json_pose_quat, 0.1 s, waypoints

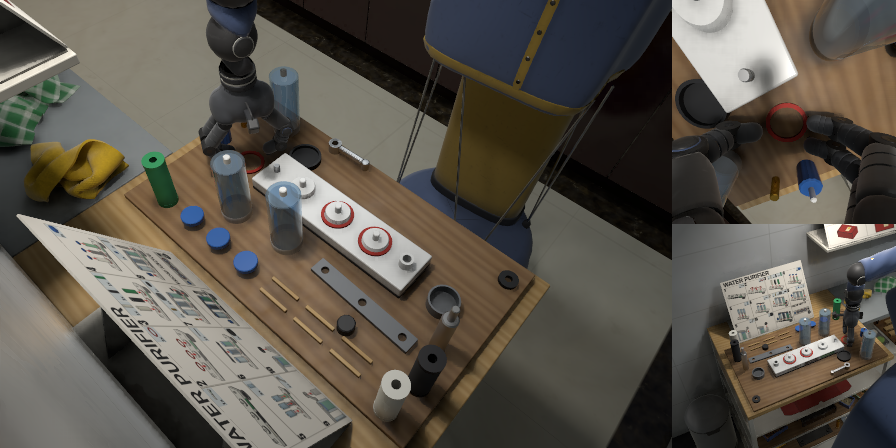R 613 -289 33, 0 0 -100, 82 -58 0, 51, tips 0 -37 161, 15 36 163, -15 36 162. Camera 1069 230 760, -48 -32 -82, -60 80 4
{"arm": {"position": [0.613, -0.289, 0.033], "rotation": [0.001, -0.888, -0.459, 0.000], "gripper": 0.051, "thumb": [0.000, -0.037, 0.161], "index": [0.015, 0.036, 0.163], "middle": [-0.015, 0.036, 0.162]}}

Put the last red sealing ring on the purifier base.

{"arm": {"position": [0.616, -0.290, 0.020], "rotation": [0.001, -0.889, -0.458, -0.001], "index": [0.015, 0.035, 0.163], "middle": [-0.015, 0.035, 0.163]}}
